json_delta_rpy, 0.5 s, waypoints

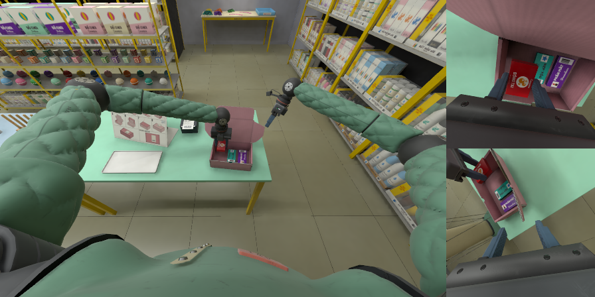R 814 -181 235, -21 35 -91, 90 -29 -32, 61. L 723 77 123, 0 0 -100, -2 -100 0, 49. Base. Head 6 50. Camera 144 6 792, 63 7 -77, 10 -99 0

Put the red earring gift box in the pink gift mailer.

{"right": {"position": {"x": 0.1, "y": 0.0, "z": 0.0}}, "left": {"position": {"x": 0.3, "y": -0.3, "z": -56.6}, "grip": 0.43}}
